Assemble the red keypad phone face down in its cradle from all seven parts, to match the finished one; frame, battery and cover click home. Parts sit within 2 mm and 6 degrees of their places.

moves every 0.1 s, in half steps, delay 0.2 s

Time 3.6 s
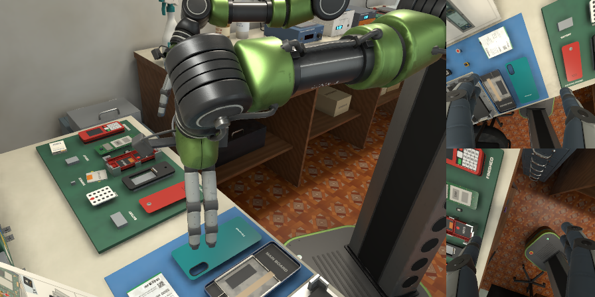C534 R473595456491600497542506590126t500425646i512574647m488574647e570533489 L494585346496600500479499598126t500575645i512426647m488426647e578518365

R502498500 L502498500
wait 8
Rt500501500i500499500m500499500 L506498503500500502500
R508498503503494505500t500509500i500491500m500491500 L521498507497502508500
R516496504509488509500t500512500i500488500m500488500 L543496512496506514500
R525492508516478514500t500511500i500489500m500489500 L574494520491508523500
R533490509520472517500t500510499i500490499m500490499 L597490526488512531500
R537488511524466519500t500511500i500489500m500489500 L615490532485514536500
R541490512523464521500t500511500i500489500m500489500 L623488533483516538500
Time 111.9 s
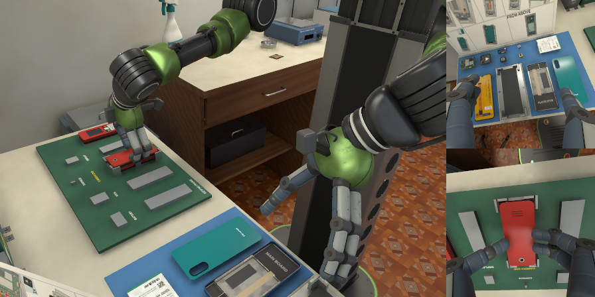C534 R451610414498600503563504422028t500477629i512522630m488523630e519535461 L529581327457582462459519589126t500575645i512426647m488426647e610534403

Rt500499500i500501500m500500501
Rt500502500i500499500m500499500
Rt500499501
Rt500500501i500499501
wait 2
R501504503
R501510503
R501514503
R502516501
R502520501
R501524503m500500501
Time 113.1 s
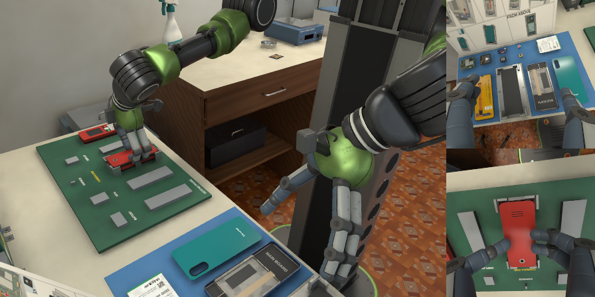C534 R451610414498600503563504422028t500477629i512522630m488522630e518535461 L530580327457582462459519589126t500575645i512426647m488426647e610534403

Rt500500501
hold
Rt500499501i500501501m500501501
Rt500502500i500499501m500499501
Ri500498500m500498500
hold
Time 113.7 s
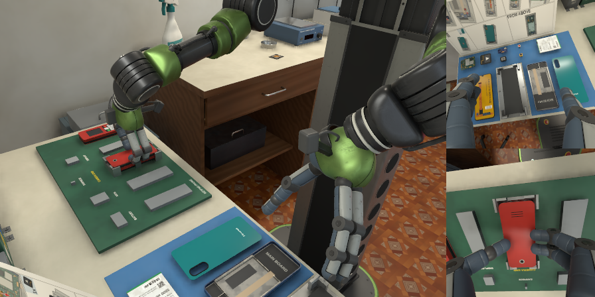C534 R451611414497600503562504422028t500477628i512522629m488522629e518535461 L530580327457582462459519589126t500575645i512426647m488426647e610534403

R502524504
R502528504
R502532504
R501532503
R501534503
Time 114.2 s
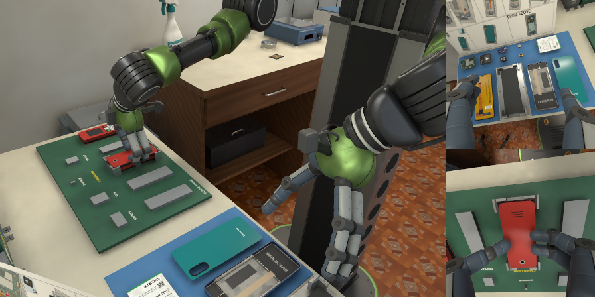C534 R451611414497600503562504422027t500477627i512521628m488521628e518534461 L530580327457582462459519589126t500575645i512426647m488426647e610534403

hold
R501536503
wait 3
R497500501i500500502m500500502
R501492503499500497500
R502472504498500499500
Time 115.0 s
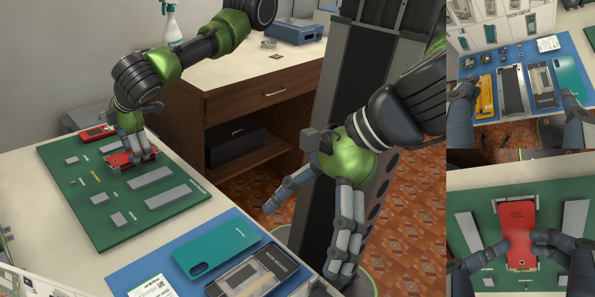C534 R451611414497600503562504422027t500477627i512521628m488521628e518535461 L530580327457582462459519589126t500575645i512426647m488426647e610534403

R504454505495500504500i500501501m500501501
R511448509489500515500t500495505i500505505m500505505
R518456513481500524500t500485512i500510510m500510510
R524470519475500532500t500479514i500519514m500519514
R522476518471500538500i500514510m500514510
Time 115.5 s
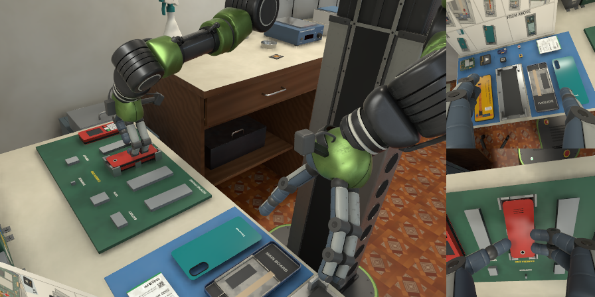C534 R451604414492600498562504422035t500473633i512525634m488525634e523536466 L529580327457582462459519589126t500575645i512426647m488426647e610534403

R522478518470500540500t500490505i500512506m500512506
R522478518469500542500
R522478518469500542500
R524478519469500542500
R524478519469500542500
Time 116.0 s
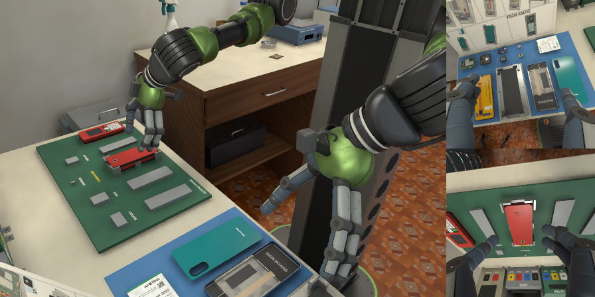C534 R455599417465591478561504421070t500456644i512543645m488543645e537535484 L529580327457582462459519589126t500575645i512426647m488426647e610534403

R525480517470500540500
R520484514474498533500
R515488511481498524500
R508492507489498515500
hold
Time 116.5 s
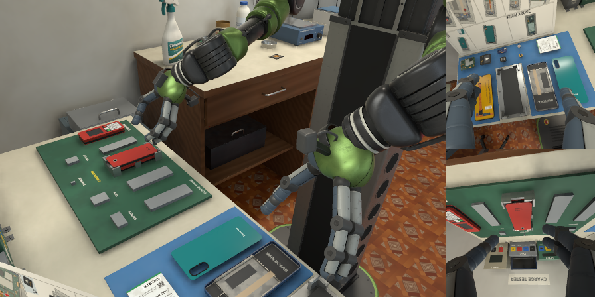C534 R459595420444573462560505420070t500456644i512543645m488543645e544531498 L530580327457582462459519589126t500575645i512426647m488426647e610534403

R503500499498500503500
hold
R502500501
hold
hold
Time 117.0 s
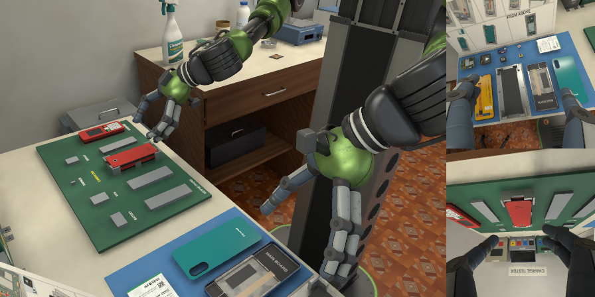C534 R459595420441571460560505420070t500456644i512543645m488543645e545531499 L529580327457582462459519589126t500575645i512426647m488426647e610534403

hold
hold
hold
hold
hold
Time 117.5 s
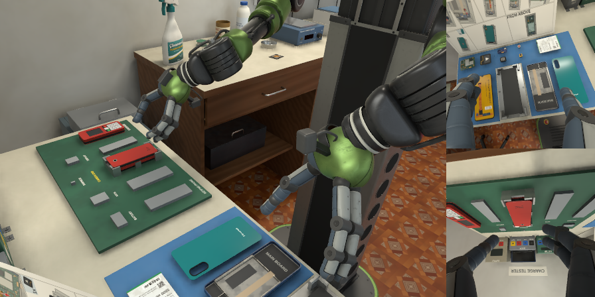C534 R459595420441571460560505420070t500456644i512543645m488543645e545531499 L529580327457582462459519589126t500575645i512426647m488426647e610534403

hold
hold
hold
hold
hold
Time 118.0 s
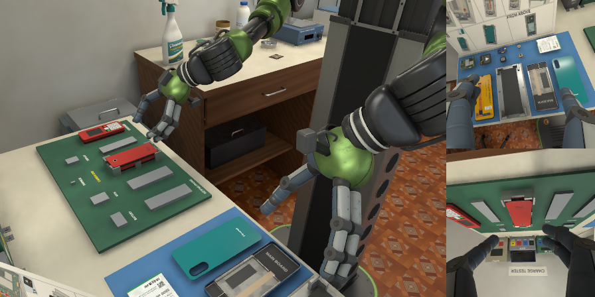C534 R459595420441571460560505420070t500456644i512543645m488543645e545531499 L529580327457582462459519589126t500575645i512426647m488426647e610534403

done
